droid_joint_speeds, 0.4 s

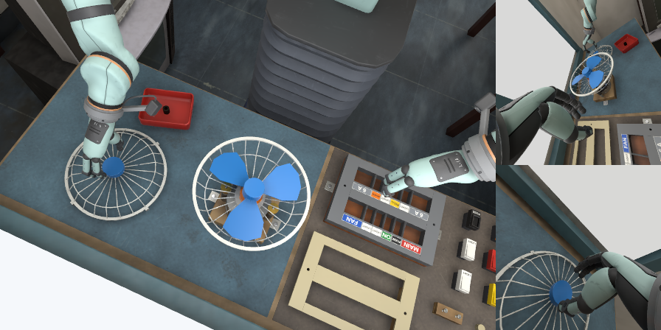R joints 79 62 -110 90 47 -39 103, 551 -311 86, 0 0 -100, 100 -10 0, 53, tips 13 7 105, 20 72 105, 6 72 106. L joints 84 84 -89 122 99 -39 15, 435 202 252, 0 0 -100, -61 79 0, 22, tips 12 -22 105, 20 -57 106, 5 -57 105. Torso joints 298. Base. Camera 714 -15 756, -38 -5 -93, -38 92 11

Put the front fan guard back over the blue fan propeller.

[-0.06, -0.02, 0.02, -0.06, -0.05, 0.03, 0.01, 0.34, 0.000, 0.000, 0.000, 0.000, 0.000, 0.000, 0.000, 0.000, 0.000, 0.00, 0.00, 0.00, 0.00, 0.00, 0.00, 0.01, 0.73, 0.000, 0.000, 0.000, 0.000, 0.000, 0.000, 0.000, 0.000, 0.000, 0.000, 0.000, 0.000, 0.000]
